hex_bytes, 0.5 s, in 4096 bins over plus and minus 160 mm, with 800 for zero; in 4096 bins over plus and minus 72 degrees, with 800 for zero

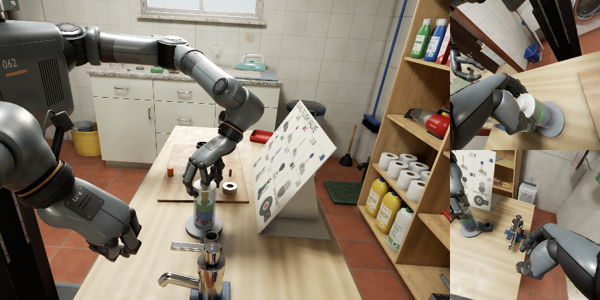R -164 330 356, -13 92 37, 96 21 -19, 22, tips 17 28 124, 25 66 125, 6 66 125, -13 40 67. L -30 389 617, 3 100 -4, 83 0 56, 50, tips 17 -15 123, 27 -81 124, 6 -81 124, -14 -43 56. Base. Camera 520, 2 42 91, 100 -5 0

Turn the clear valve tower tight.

800800800800800800C5C8008008008008008008008008008008008007E681480683E804E59A307EA8EA84180C78680F800791818800800800800800800
